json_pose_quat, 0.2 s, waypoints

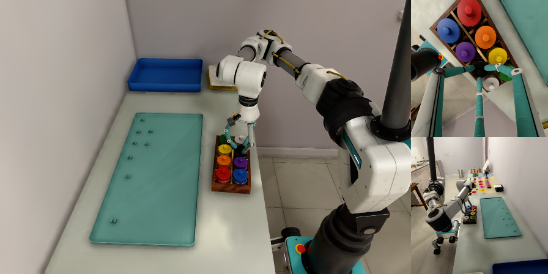R 372 -217 74, 1 -3 -100, 33 -94 3, 29, tips 0 -21 199, 18 10 199, -18 11 199. Base. Camera 482 488 753, 2 -74 -67, -100 -3 0
{"arm": {"position": [0.372, -0.217, 0.074], "rotation": [0.015, 0.985, 0.170, 0.002], "gripper": 0.029, "thumb": [0.000, -0.021, 0.199], "index": [0.018, 0.010, 0.199], "middle": [-0.018, 0.011, 0.199]}, "base": [0.000, 0.000, 0.000]}

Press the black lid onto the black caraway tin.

{"arm": {"position": [0.373, -0.217, 0.085], "gripper": 0.045, "thumb": [0.000, -0.032, 0.199], "index": [0.027, 0.016, 0.200], "middle": [-0.027, 0.016, 0.199]}}
